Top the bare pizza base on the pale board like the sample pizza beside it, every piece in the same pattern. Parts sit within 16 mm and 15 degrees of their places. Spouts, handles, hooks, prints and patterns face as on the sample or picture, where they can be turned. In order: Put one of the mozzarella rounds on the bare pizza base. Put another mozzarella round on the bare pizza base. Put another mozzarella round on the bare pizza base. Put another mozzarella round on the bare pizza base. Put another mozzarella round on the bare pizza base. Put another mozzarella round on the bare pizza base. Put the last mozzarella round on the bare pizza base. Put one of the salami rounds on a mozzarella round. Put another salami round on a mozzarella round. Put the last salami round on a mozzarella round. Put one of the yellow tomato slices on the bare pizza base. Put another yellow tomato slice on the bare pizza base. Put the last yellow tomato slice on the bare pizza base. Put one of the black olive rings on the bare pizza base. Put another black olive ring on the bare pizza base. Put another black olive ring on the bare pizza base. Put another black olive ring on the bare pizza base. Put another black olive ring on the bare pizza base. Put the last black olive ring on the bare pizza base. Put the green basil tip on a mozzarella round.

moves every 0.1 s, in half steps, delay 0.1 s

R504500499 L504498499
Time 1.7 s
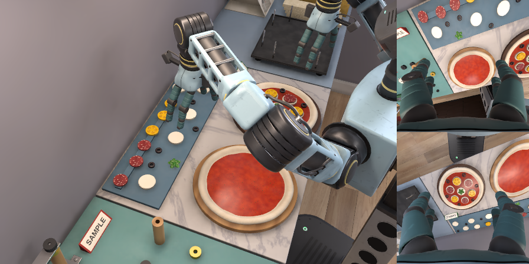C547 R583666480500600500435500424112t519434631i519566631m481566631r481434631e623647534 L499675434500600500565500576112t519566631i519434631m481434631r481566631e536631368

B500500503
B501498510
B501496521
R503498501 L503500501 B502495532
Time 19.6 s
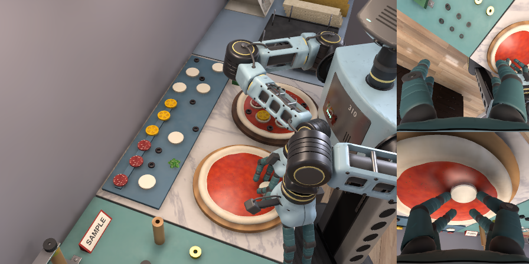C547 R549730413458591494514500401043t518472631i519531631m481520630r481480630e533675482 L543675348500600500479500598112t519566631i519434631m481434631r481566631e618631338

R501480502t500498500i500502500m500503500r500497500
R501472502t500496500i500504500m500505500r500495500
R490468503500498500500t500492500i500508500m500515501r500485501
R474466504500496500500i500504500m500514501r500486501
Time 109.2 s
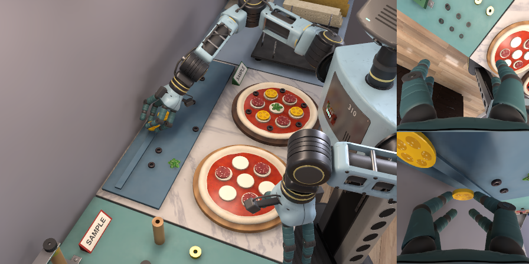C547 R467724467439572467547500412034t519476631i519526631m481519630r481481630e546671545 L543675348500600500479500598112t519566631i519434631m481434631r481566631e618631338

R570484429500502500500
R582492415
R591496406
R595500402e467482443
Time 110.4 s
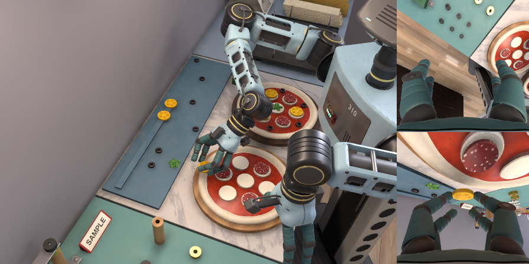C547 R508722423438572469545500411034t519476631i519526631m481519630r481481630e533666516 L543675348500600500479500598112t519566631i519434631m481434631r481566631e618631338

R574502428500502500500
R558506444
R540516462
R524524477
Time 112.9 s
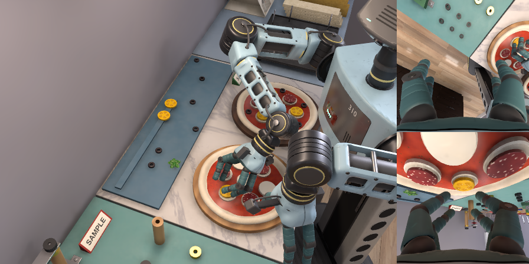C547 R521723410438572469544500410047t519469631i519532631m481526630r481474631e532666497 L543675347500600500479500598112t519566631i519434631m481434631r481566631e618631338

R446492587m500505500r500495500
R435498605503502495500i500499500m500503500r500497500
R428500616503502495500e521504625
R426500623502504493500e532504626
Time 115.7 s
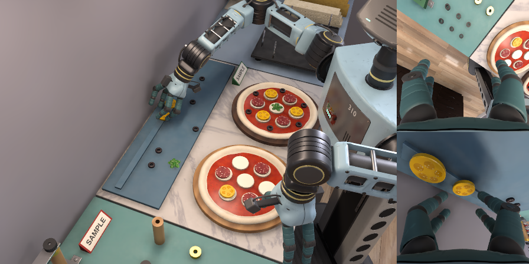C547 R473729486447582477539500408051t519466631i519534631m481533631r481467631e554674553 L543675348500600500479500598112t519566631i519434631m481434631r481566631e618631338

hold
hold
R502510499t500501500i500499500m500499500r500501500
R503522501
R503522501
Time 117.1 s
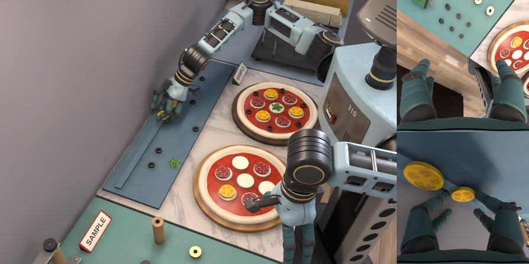C547 R473732486447582477539500408040t519471631i519528631m481528631r481472631e554675553 L543675348500600500479500598112t519566631i519434631m481434631r481566631e618631338

Rt500499500i500501500m500496500r500504500
R502492499t500499500m500496501r500504501
R502484499t500505499i500494499m500496499r500504499
R502468499t500507499i500491499m500495499r500505499
R503458501
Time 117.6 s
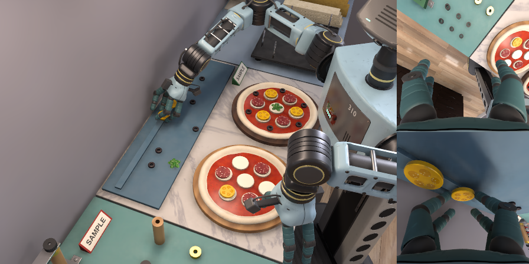C547 R473731486448582477539500408038t519473631i519528631m481523631r481477631e554674553 L543675348500600500479500598112t519566631i519434631m481434631r481566631e618631338

R503464501t500506499i500491498m500497499r500504499
hold
hold
hold
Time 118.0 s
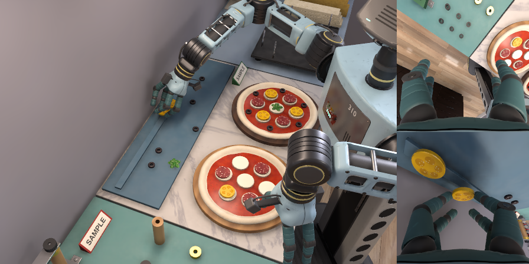C547 R473726486448582477539500408034t519475631i519526631m481519630r481482630e555673554 L543675348500600500479500598112t519566631i519434631m481434631r481566631e618631338

hold
R513488489
R530478476
R553474456e499486498
R575480440500502500500e496482493
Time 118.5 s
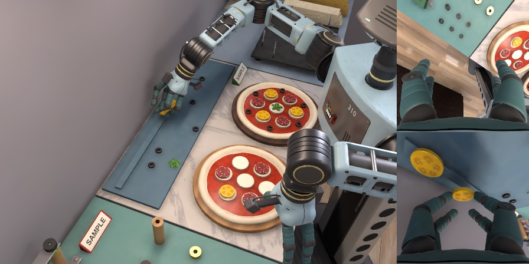C547 R474724484447582477539500408034t519476631i519526631m481519629r481482630e555673554 L543675348500600500479500598112t519566631i519434631m481434631r481566631e618631338

R593488424
R606494411500502500500
R614498404500502500500
R616500404500502500500
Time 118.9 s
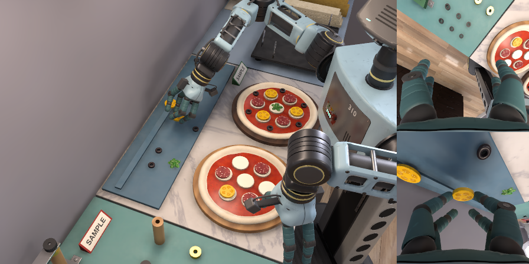C547 R487722473447582478538500408033t519476631i519526631m481519629r481482630e553670552 L543675348500600500479500598112t519566631i519434631m481434631r481566631e618631338

R618500403500502500500
R618500403e446470423
R618500403
R616500404499502498500
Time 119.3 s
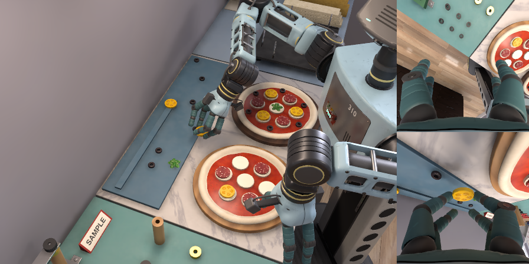C547 R506722457446582479537500407033t519476631i519526631m481519629r481482630e546667544 L543675348500600500479500598112t519566631i519434631m481434631r481566631e618631338

R610500410
R598500420
R580504436
R560510451498500501500
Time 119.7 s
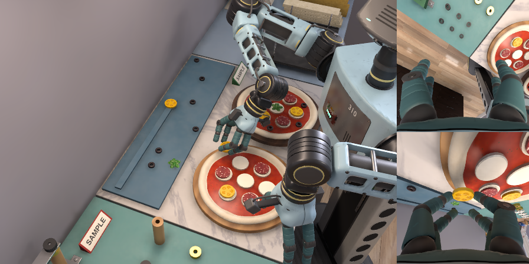C547 R524722442446582480536500407033t519476631i519526631m481519629r481482630e537662526 L543675348500600500479500598112t519566631i519434631m481434631r481566631e618631338

R539520471e487498445
R522528484
R511530494
R504524499
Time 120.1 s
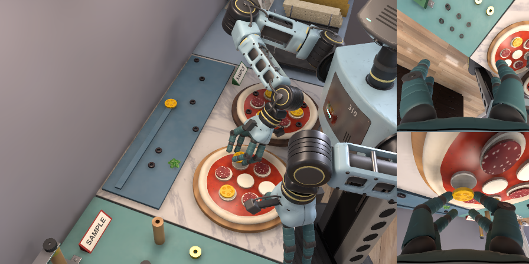C547 R532725435446581479536500407033t519476631i519526631m481519629r481482630e534662516 L543675347500600500479500598112t519566631i519434631m481434631r481566631e618631338

R503514501
hold
hold
hold
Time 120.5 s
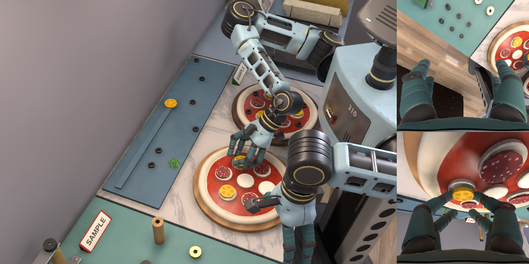C547 R532728435446582479536500407033t519476631i519526631m481519629r481482630e533663514 L543675348500600500479500598112t519566631i519434631m481434631r481566631e618631338

R501500502
hold
hold
R499500504
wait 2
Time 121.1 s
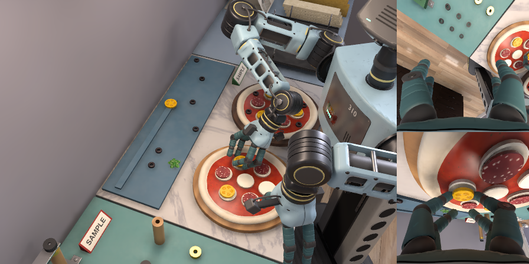C547 R532728435446582479536500407033t519476631i519526631m481519629r481482630e533663515 L543675348500600500479500598112t519566631i519434631m481434631r481566631e618631338

R503500501
hold
hold
R501492502t500504499i500495499
R501484502t500501500i500498500
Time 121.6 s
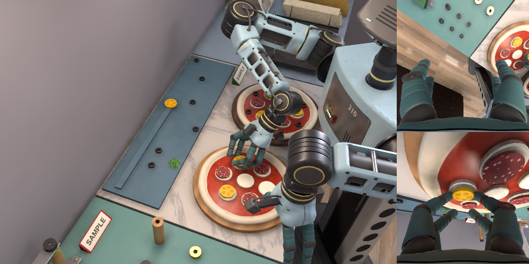C547 R532728435446582479536500407033t519476631i519526631m481519629r481482630e533663515 L543675348500600500479500598112t519566631i519434631m481434631r481566631e618631338

R501474502t500499500i500501500m500501500r500499500
R497470505t500497500i500503500m500504500r500496500
R488472514t500495500i500505500m500506500r500494500
R471478526501498502500t500490500i500510500m500512501r500487501
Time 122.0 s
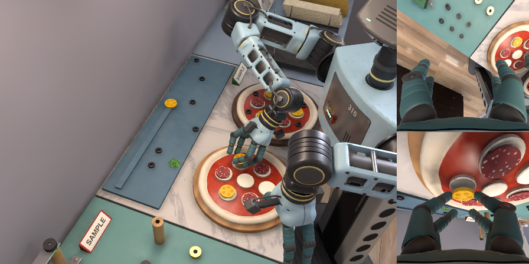C547 R532725435446582479536500407037t519474631i519527631m481520630r481481630e534662516 L543675348500600500479500598112t519566631i519434631m481434631r481566631e618631338

R449486544t500493500i500506500m500511501r500488501
R429492559499496503500i500503500
R413496574499496503500m500505501r500495501
R405498585497494505500e553522611
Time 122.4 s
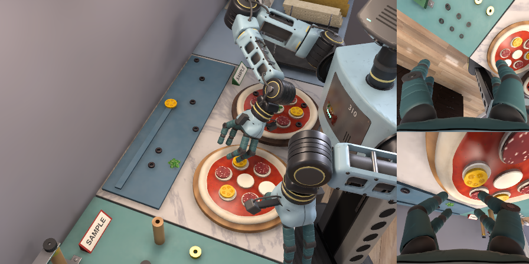C547 R525722441446581478537500407052t519466631i519534631m481531630r481469631e537662525 L543675347500600500479500598112t519566631i519434631m481434631r481566631e618631338

R403498592
R405498596497496505500r500499500
R408500599499496504500
R410500605499496504500
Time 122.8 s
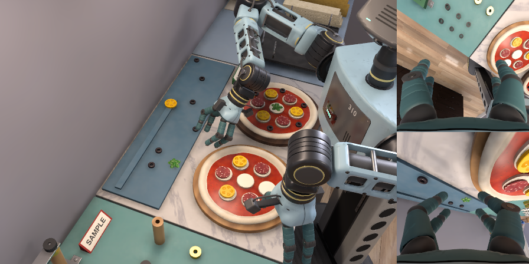C547 R509722455445580476540499408052t519466631i519534631m481533631r481467631e546666543 L543675348500600500479500598112t519566631i519434631m481434631r481566631e618631338

R415500607499494504500
R420498612
R425498614499496504500
R430500615499496504500
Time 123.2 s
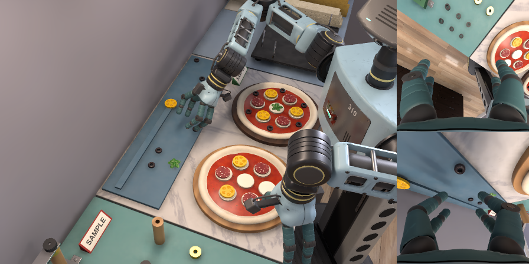C547 R494722472445579473543499410052t519466631i519534631m481533631r481467631e557672555 L543675348500600500479500598112t519566631i519434631m481434631r481566631e618631338

R437506611499496504500
R445512604499496504500
R455520588499496504500
R466528570499496504500
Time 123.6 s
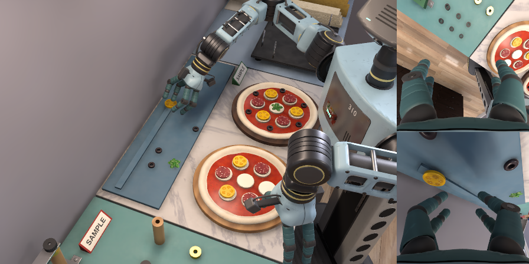C547 R483723490444578471545499411052t519466631i519534631m481533631r481467631e566676562 L543675348500600500479500598112t519566631i519434631m481434631r481566631e618631338

R476528550
R485524532501498502500
R495514516
hold
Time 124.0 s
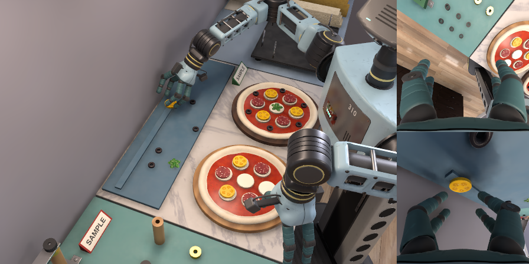C547 R478727500443577470547500412052t519466631i519534631m481533631r481467631e570678564 L543675348500600500479500598112t519566631i519434631m481434631r481566631e618631338

hold
hold
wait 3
R503498497
hold
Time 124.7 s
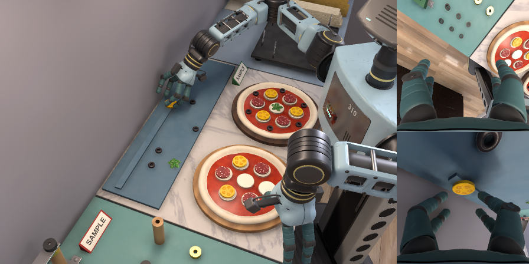C547 R478728500443577470547500412052t519466631i519534631m481533631r481467631e570679564 L543675348500600500479500598112t519566631i519434631m481434631r481566631e618631338

hold
hold
R503512501t500501500i500498500m500498500r500502500
R503522501m500499500r500501500
R503522501i500499500
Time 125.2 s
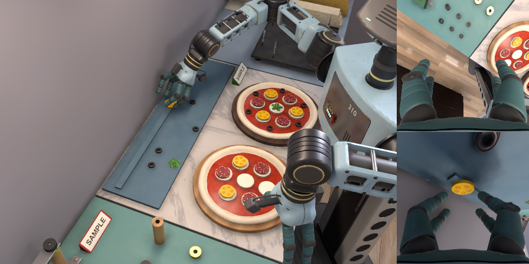C547 R478729500443577470547500412051t519466631i519534631m481533631r481467631e570679564 L543675348500600500479500598112t519566631i519434631m481434631r481566631e618631338

hold
R502504499
hold
hold
